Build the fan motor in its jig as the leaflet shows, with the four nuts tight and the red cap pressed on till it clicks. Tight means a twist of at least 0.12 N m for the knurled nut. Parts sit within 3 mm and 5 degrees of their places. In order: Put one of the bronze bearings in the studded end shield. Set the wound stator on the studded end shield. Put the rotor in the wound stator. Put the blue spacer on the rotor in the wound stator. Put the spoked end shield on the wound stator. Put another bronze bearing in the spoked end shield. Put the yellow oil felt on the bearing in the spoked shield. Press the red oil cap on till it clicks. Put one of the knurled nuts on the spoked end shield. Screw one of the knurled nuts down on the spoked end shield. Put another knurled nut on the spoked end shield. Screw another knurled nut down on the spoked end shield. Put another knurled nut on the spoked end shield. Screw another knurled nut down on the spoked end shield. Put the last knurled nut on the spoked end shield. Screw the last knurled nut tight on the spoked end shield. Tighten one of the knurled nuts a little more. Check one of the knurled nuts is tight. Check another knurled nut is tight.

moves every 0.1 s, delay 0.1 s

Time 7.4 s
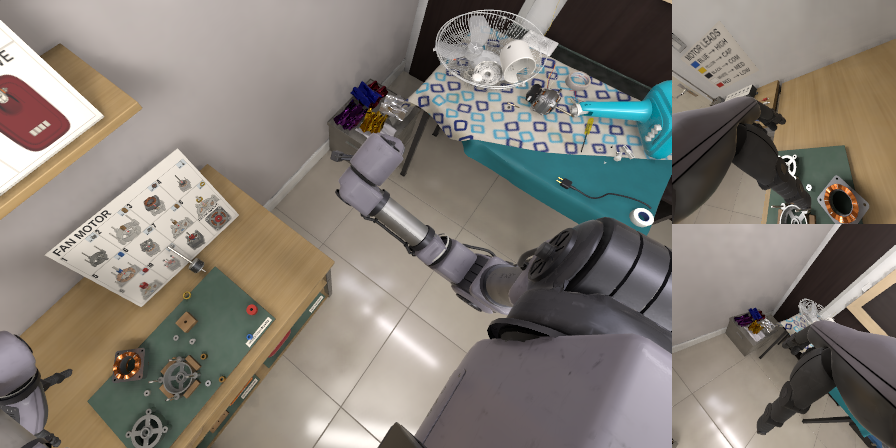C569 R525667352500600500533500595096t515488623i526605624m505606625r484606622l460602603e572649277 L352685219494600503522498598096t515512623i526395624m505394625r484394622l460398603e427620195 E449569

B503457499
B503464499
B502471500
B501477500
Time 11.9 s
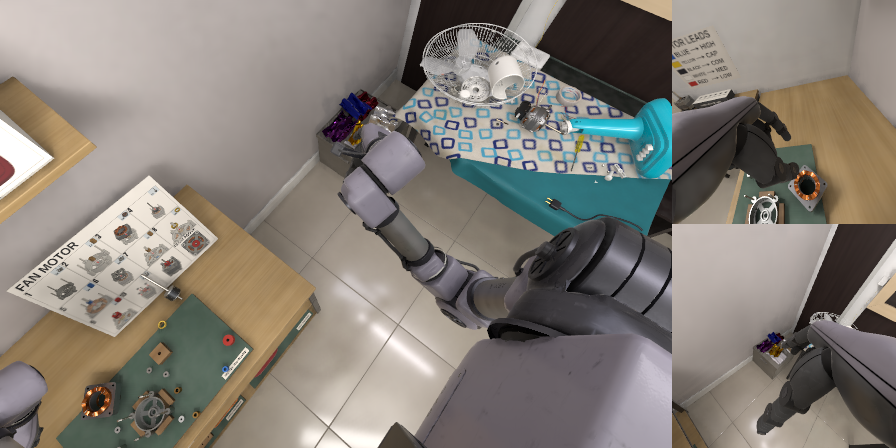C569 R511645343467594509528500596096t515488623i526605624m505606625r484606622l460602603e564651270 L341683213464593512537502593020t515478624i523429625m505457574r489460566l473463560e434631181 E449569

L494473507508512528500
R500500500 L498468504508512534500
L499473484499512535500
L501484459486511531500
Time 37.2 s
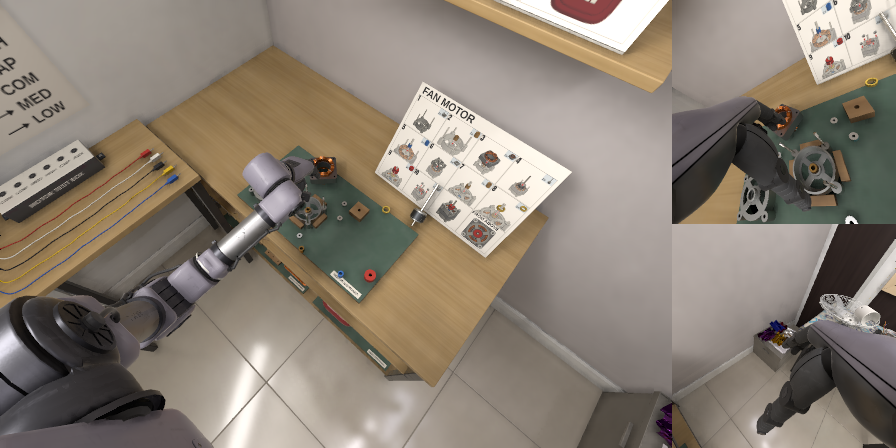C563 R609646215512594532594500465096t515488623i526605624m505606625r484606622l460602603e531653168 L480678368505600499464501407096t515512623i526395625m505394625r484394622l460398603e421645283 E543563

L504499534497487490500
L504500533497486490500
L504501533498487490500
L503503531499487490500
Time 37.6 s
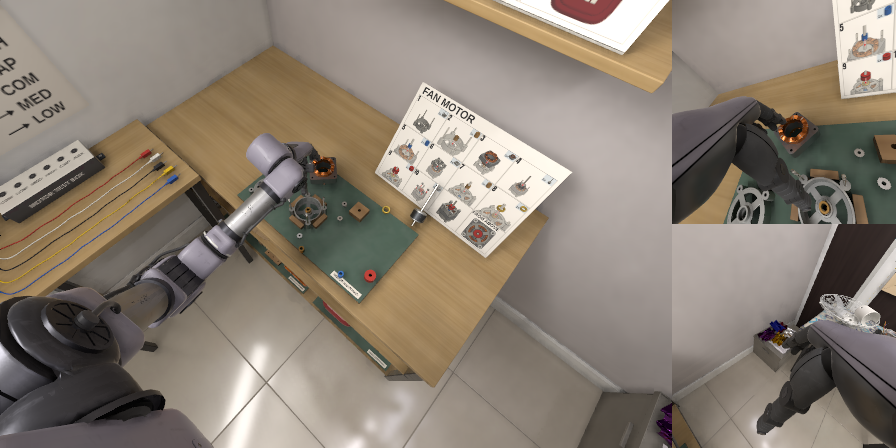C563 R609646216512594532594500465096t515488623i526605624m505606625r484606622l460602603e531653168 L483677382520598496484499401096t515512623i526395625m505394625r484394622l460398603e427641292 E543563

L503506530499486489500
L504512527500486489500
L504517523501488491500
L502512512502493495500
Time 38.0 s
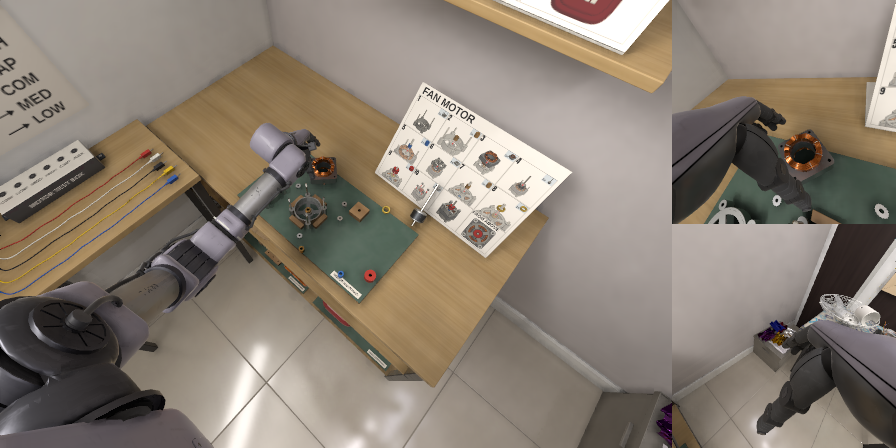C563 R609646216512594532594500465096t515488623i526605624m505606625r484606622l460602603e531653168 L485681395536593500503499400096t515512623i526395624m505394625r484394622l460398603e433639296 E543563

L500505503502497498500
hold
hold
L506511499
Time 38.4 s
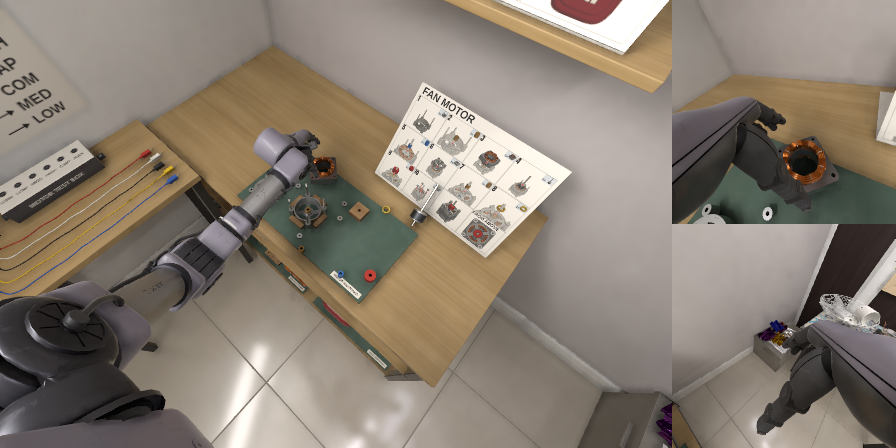C563 R609646216512594532594500465096t515488623i526605624m505606625r484606622l460602603e531653168 L485683397539592503508500400096t515512623i526395624m505394625r484394622l460398603e434639296 E543563

L510521499
L511523498
L509520499
L506516500
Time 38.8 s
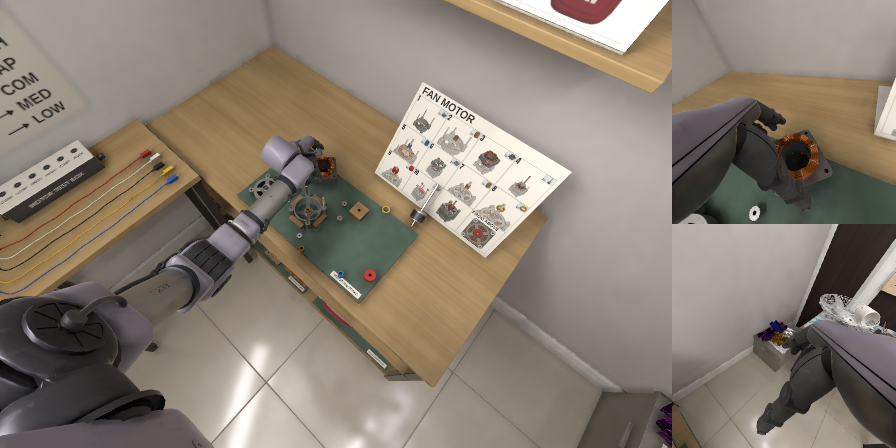C563 R609646216512594532594500465096t515488623i526605624m505606625r484606622l460602603e531653168 L489691397539592503508500400096t515512623i526395624m505394625r484394622l460398603e440640295 E543563

L505512500
L503507500
hold
hold
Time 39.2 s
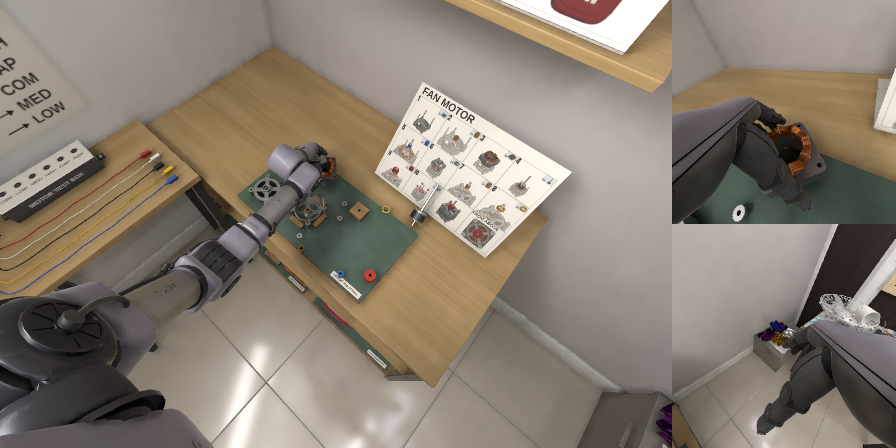C563 R609646216512594532594500465096t515488623i526605624m505606625r484606622l460602603e531653168 L491696397539592504508501400096t515512623i526395624m505394625r484394622l460398603e443640295 E543563

L500500500
Lt500498501i500502501m500502500r500502500l500501501
Lt500495501i500505501m500505500r500505500l501504502
Lt500492501i499508501m500508500r501508500l501506503
Lt500490501i499509500m500510500r501510500l502507503
Lt500488501i499510500m500511500r501510500l501506503
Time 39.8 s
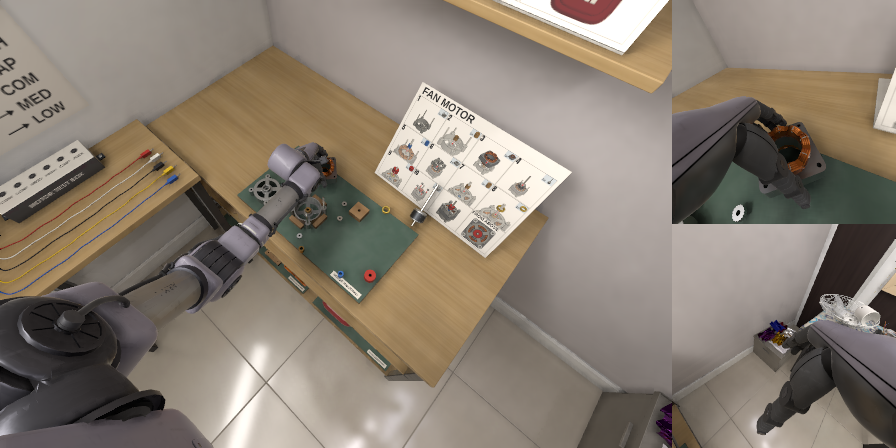C563 R609646216512594532594500465096t515488623i526605624m505606625r484606622l460602603e531653168 L491696397539592504508501400091t515507624i525402626m505400625r485401622l461403606e443640295 E543563

Lt500501501i499510500m500511500r501510500l501505502
Lt500496501i500504501m500502500r500502500l501504502
Lt500479502i499510501m500504500r500504500
Lt501458501i499516501m500506500r500504500
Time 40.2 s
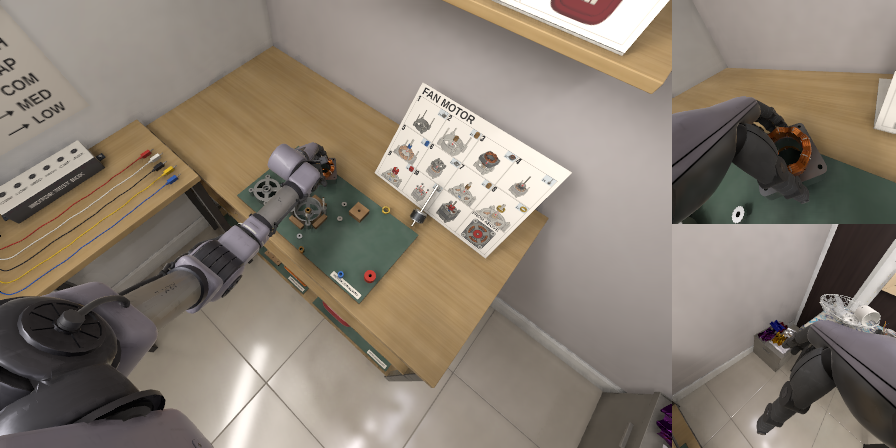C563 R609646216512594532594500465096t515488623i526605624m505606625r484606622l460602603e531653168 L491696397539592504508501400083t515506625i525409626m505408625r485408622l463409608e443640295 E543563

Lt502456499i499521500m500509500r500506500
L500499500t502457497i498523499m500512499r500507500
L500494501i498524499m500513499r500508501l500501501
L500488501t502459497
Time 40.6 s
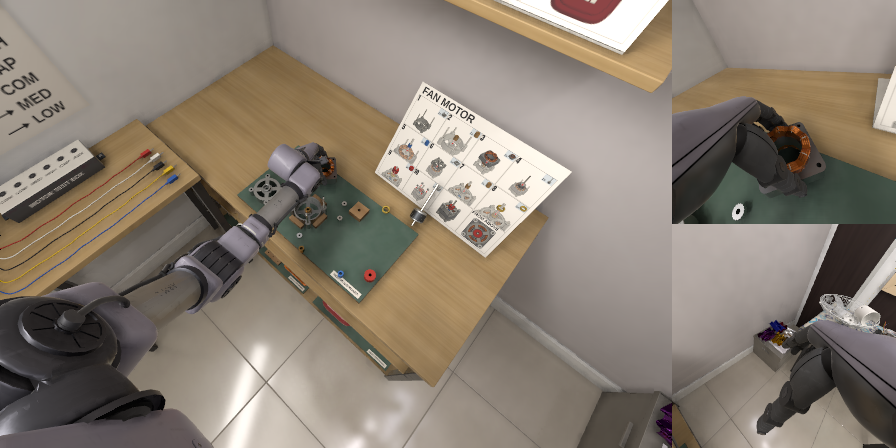C563 R609646216512594532594500465096t515488623i526605624m505606625r484606622l460602603e531653168 L491696396539592504508501400078t514500626i525407626m505406625r485406621l463410609e443640295 E543563

L500478502i498524499
L500473503500500500500
L499478503
Lt505459497i498524499r500507500
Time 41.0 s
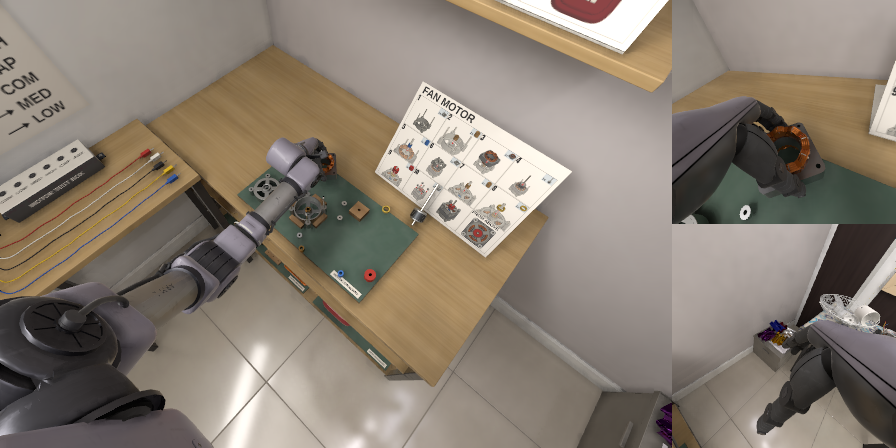C563 R609646216512594532594500465096t515488623i526605624m505606625r484606622l460602603e531653168 L491688396539592503508500400078t513500626i525408626m505406625r485406622l463413610e440640296 E543563

hold
hold
hold
hold
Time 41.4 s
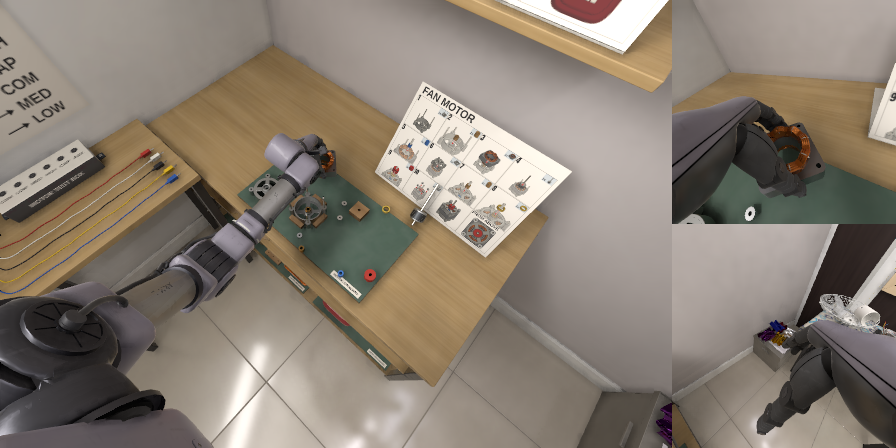C563 R609646215512594532594500465096t515488623i526605624m505606625r484606622l460602603e531653168 L490687397538592503508500400078t514500626i525408626m505406625r485406622l463413610e440640296 E543563

L500497502
L500497503
Lt504460497i498524499r500508501
hold
hold
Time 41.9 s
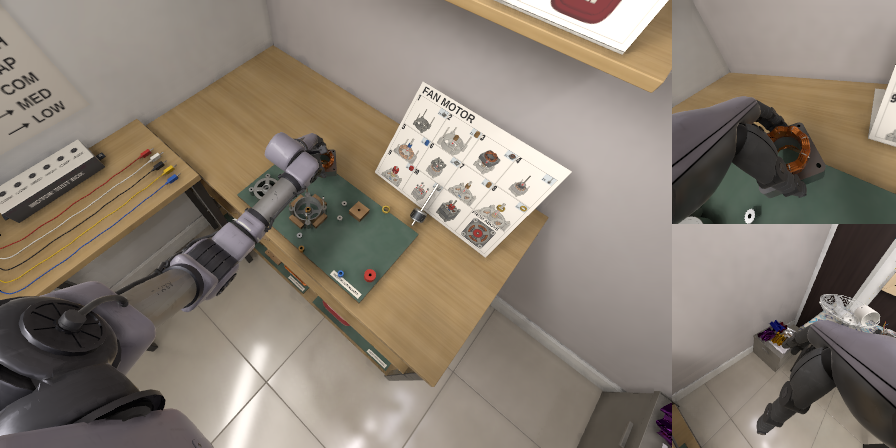C563 R609646215512594532594500465096t515488623i526605624m505606625r484606622l460602603e531653168 L491687397539592503508500400078t514500626i525408626m505406625r485406622l463413610e440640296 E543563

L498484496500507500500i498524499r500507500
L495471491500514500500
L493467489500517500500
L493470486500517500500
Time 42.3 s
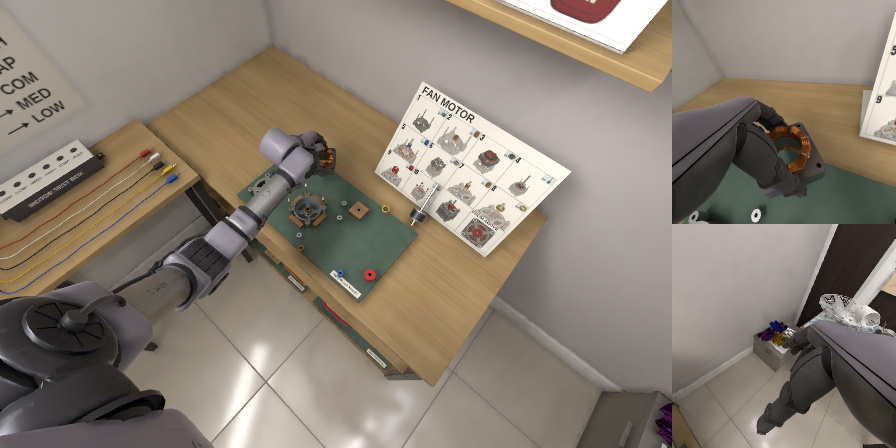C563 R609646215512594532594500465096t515488623i526605624m505606625r484606622l460602603e531653168 L490681395539592500498500400078t514500626i525408626m505407626r485406622l463412610e435639296 E543563

L493476482500517500500
L491482477499518500500
L489490473499517500500
L488495471500517500500
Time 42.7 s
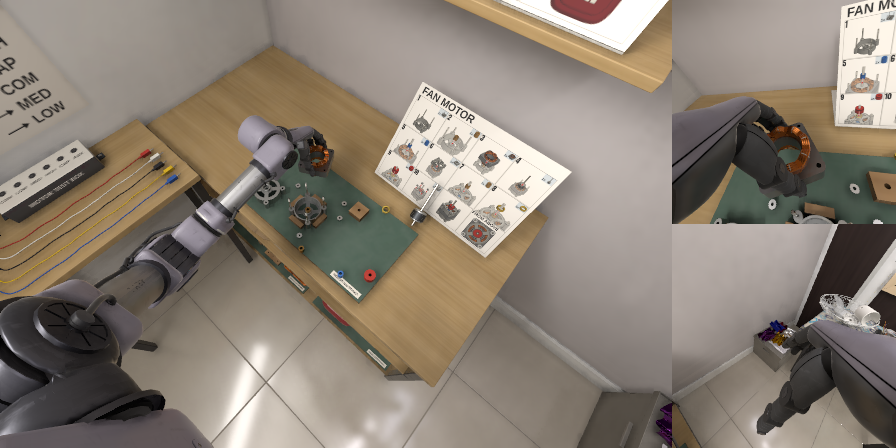C563 R609646215511594532594500465096t515488623i526605624m505606625r484606622l460602603e531653168 L487672386537592490472500404078t514500626i525408626m505407626r485406622l463412610e420636297 E543563

L488498469499518500500
L488498469499518500500
L487497470499517499500t505461498i498524499r499507500
L488497472499516499500
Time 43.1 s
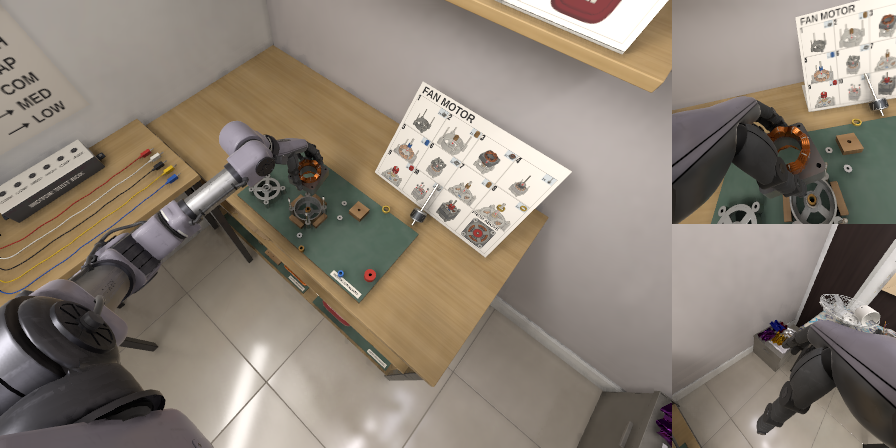C563 R609646215511594532594500465096t515488623i526605624m505606625r484606622l460602603e532653168 L481671371532592480446500416078t514500626i525408626m505407626r485406622l463412610e400629295 E543563

L492498482500510500500i498524499r499507500
Li498524499r499507500
L500498500499501500500t503461498i498524499r499507500
Li498524499r499507501
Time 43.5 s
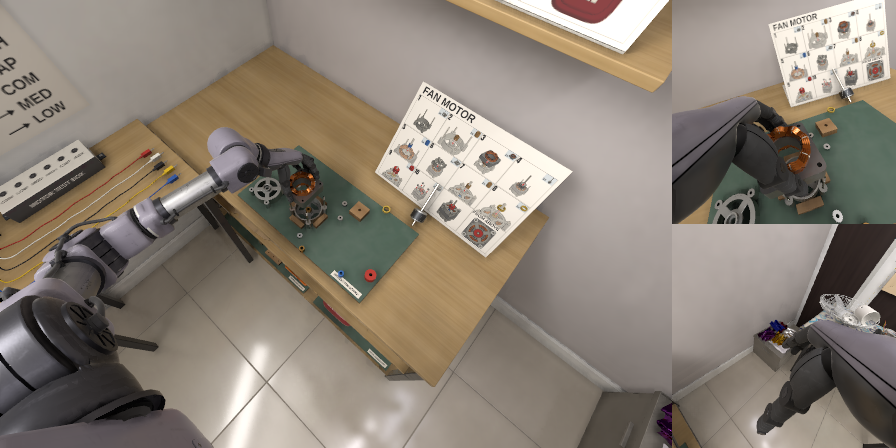C563 R609646215512594532594500465096t515488623i526605624m505606625r484606622l460602603e531653168 L478671364530592476437501423078t516500626i525408626m505407626r485407622l463412610e395625295 E543563

Lt502461498i499524499r499507501
L500497501i499524499r499507500
Li499524499r499506500
L501501500i499524499r499506500
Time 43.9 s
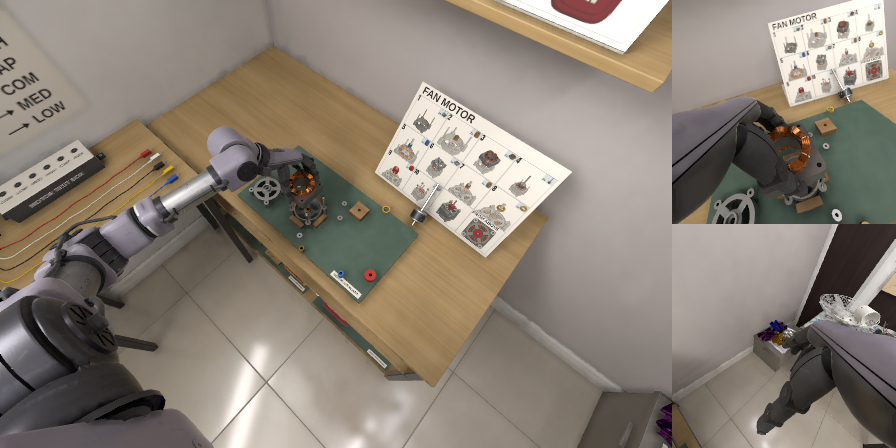C563 R609646215512594532594500465096t515488623i526605624m505606625r484606622l460602603e531653168 L478671364530592475436500423078t515500626i525408626m505407626r485407622l463412610e395625295 E543563

L503508498500501500500i499524499r499507500
L504512498500502500500i499524499r499507500
L504511498500502500500i499524499r499507500
L502509500i499524499r499507501
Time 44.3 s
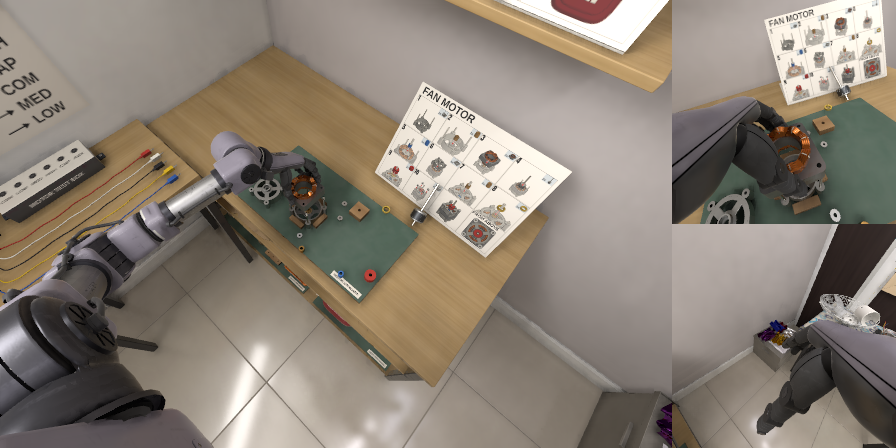C563 R609646215512594532594500465096t515488623i526605624m505606625r484606622l460602603e531653168 L480676363529592474435500424078t515500626i525408626m505407626r485407622l463412610e399629293 E543563

L500508501i499524499r499507501
L499507501i499524499r499507501
L500507501i499524499r499506500
L500505501i499524499r499506500
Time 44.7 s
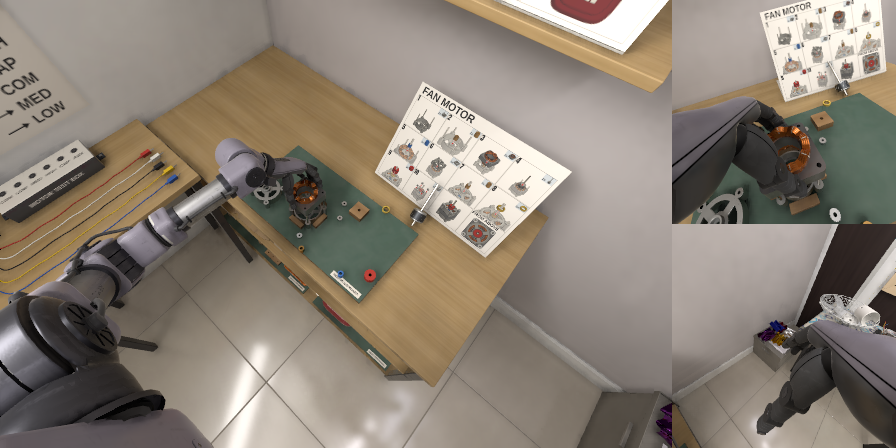C563 R609646215512594532594500465096t515488623i526605624m505606625r484606622l460602603e531653168 L480679363529592474434500425078t515500626i525408626m505407626r485407622l463412610e400631292 E543563

Li499524499r499506500
Lt503462498i499524499r499506500
Li499524499r499507500
Li499524499r499507500
Li499524499r499507500
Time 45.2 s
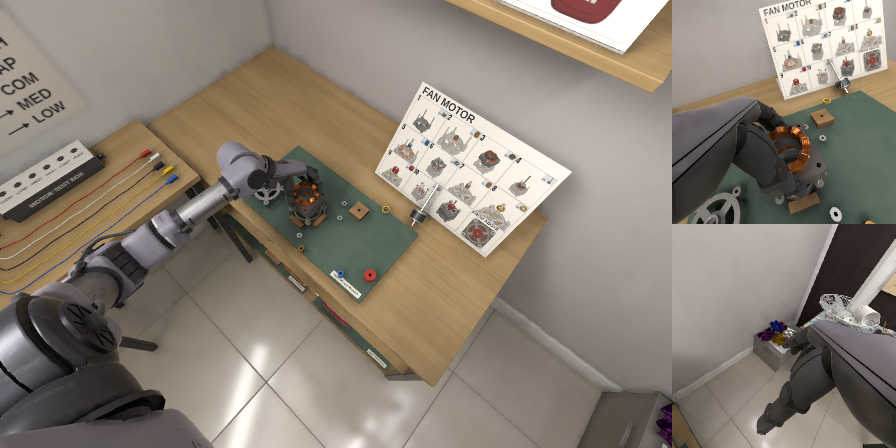C563 R609646215512594532594500465096t515488623i526605624m505606625r484606622l460602603e531653168 L480681363529592474434500425078t515501626i525408626m505407626r485407622l463412610e401632291 E543563

Li499524499r499507500
L499498501t502462498i499524499r499507500
Li499524499r499507501
Li499524499r499507501
Li499524499r499507501
Li499524499r499506500
L499499501i499524499r499506500
L499504501i499524499r499506500
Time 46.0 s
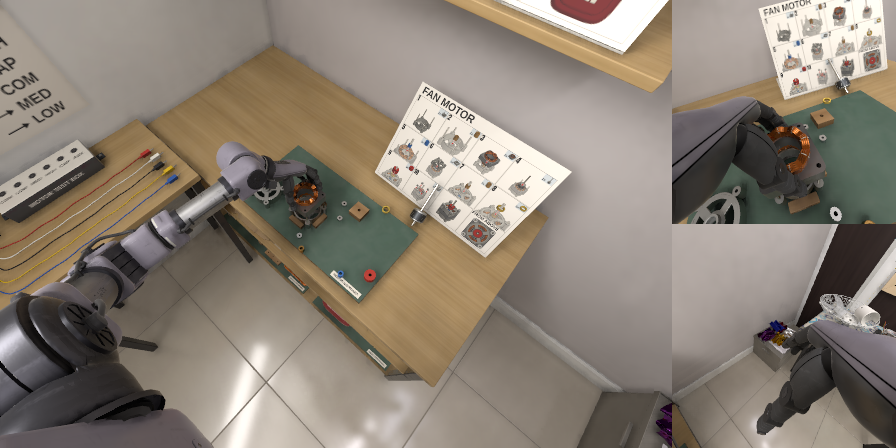C563 R609646215512594532594500465096t515488623i526605624m505606625r484606622l460602603e531653168 L480682363529592474434500425078t514500626i525408626m505407626r485406622l463412610e401632291 E543563

L500510501i499524499r499507500
L500513501i499524499r499507500
L500513501t503462498i499524499r499507500
L500512501i499524499r499507501
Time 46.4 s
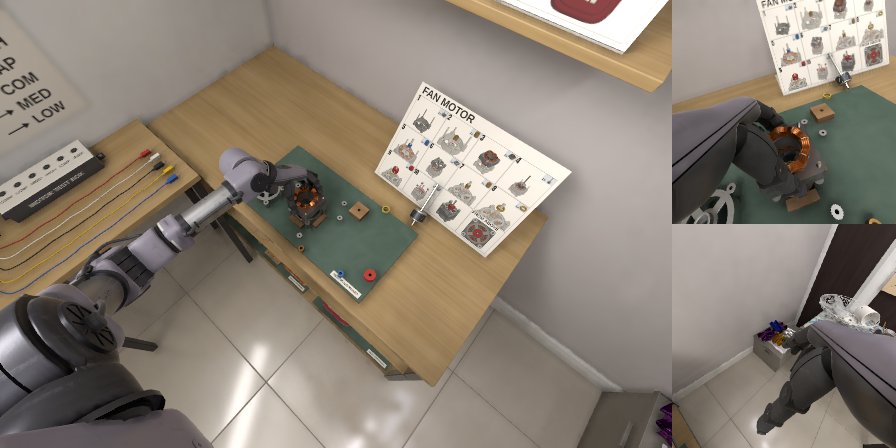C563 R609646215512594532594500465096t515488623i526605624m505606625r484606622l460602603e531653168 L480688363529592474434500425078t514501625i525408626m505407626r485406622l463412610e404635290 E543563

L500510501i499524499r499507501
L499508501i499524499r499507501
L499505501i499524499r499506500
Li499524499r498506500
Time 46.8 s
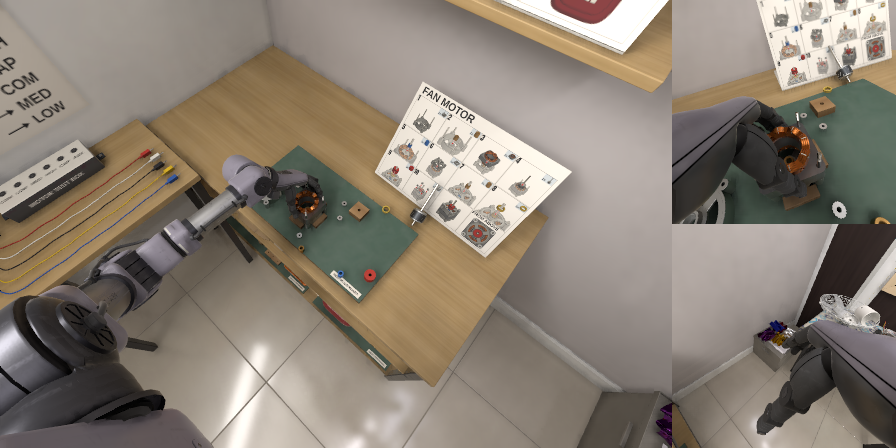C563 R609646215512594532594500465096t515488623i526605624m505606625r484606622l460602603e531653168 L480693363529592474434500425078t514501625i525408626m505407626r485406622l463412610e407636289 E543563

Li499524499r498506500
Li499524499r499507500
Li499524499r499507500
Li499524499r499507501
Li499524499r499507501
L500500501t502481501i500512500m500506500r499504500l500499500
Lt500501500i500501500m500501500r500500499l500499500
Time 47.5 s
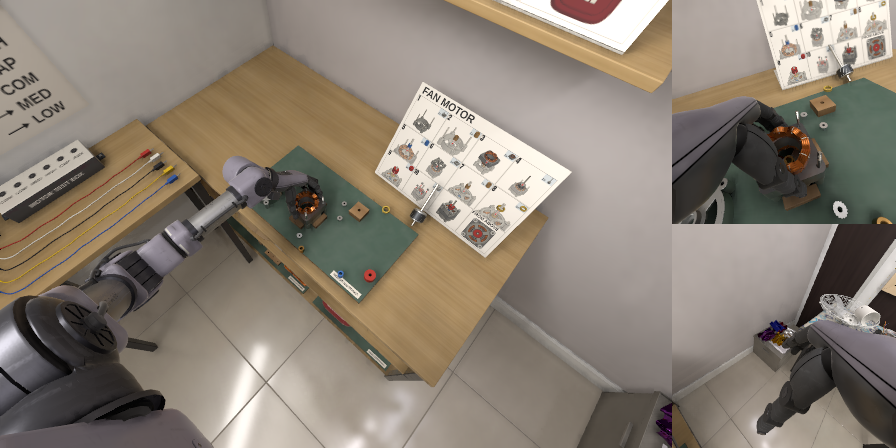C563 R609646216512594532594500465096t515488623i526605624m505606625r484606622l460602603e531653168 L480693363529592475434500425079t514501625i525408626m505407626r485407622l463412610e407636289 E543563

Li500499500m500499500r500499500
Li500499500r500499500
Lt500499500i500499500m500499500r500499500l500499500
Li500499500m500498500r500498500l500498499
Lt500503499i501494500m500494500r500495500l499495498
